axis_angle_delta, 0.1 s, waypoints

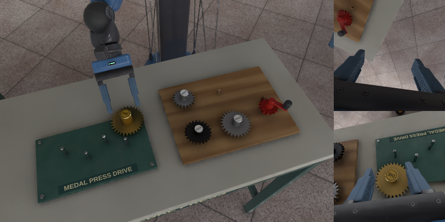R 524 -376 86, 76 -3 -65, -3 -100 0, 62. L 605 180 217, 14 -1 -99, -25 97 -5, 94. Camera 908 -384 637, -50 17 -85, 33 94 -1

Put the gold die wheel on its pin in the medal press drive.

right position: 0.8 -0.1 -3.0; rotation: 0.39 0.71 0.59 0.6; gripper: 4.8
left position: 0.1 -0.1 0.0; rotation: 0.08 0.51 -0.85 0.5
